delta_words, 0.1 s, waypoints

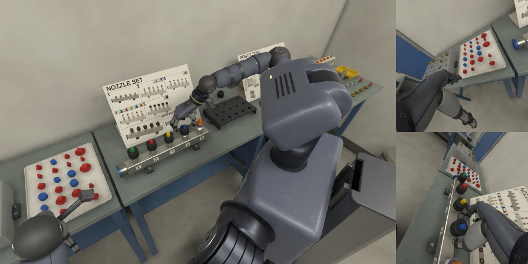R -53 634 670, 1 100 0, -96 1 -27, 48, tips 15 15 124, 24 78 125, 6 78 125, -10 40 66, -22 39 59. L -360 593 207, 0 100 0, 83 0 -56, 96, tips 15 12 123, 21 -106 124, 4 -106 125, -13 -107 122, -28 -104 102. Base. Camera 761, 1 70 71, 100 -1 0

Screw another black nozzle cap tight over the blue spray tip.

R away 1 ccw 27 open 1t499500500m500500500r500500500l501499501 L right 0 B500500499
